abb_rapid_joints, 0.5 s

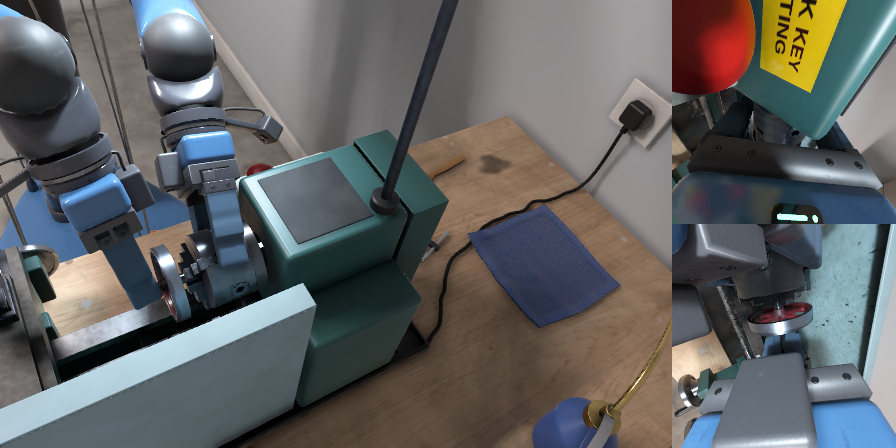R joints -18 40 65 -1 -72 -74, 747 -8 200, 52 14 -84, 85 0 53, 9. L joints -12 23 82 -3 -49 -81, 744 77 199, 82 -14 -56, 57 0 82, 81. Torso joints 818. Camera 1053 -46 682, -48 41 -78, 50 85 14
T_ROB_R: MoveAbsJ [-17.8,40.0,64.5,-1.5,-71.8,-74.3], vmax, fine, tool0;
T_ROB_R: g_MoveTo 9.1;
T_ROB_L: MoveAbsJ [-12.4,23.2,81.5,-2.8,-48.9,-81.0], vmax, fine, tool0;
T_ROB_L: g_MoveTo 81.3;
Set_torso [818.5];

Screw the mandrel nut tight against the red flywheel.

T_ROB_R: MoveAbsJ [-17.4,42.0,61.8,-0.2,-73.7,-75.0], vmax, fine, tool0;
T_ROB_R: g_MoveTo 22.0;
T_ROB_L: MoveAbsJ [-12.5,23.3,81.3,-2.7,-48.8,-81.0], vmax, fine, tool0;
T_ROB_L: g_MoveTo 71.8;
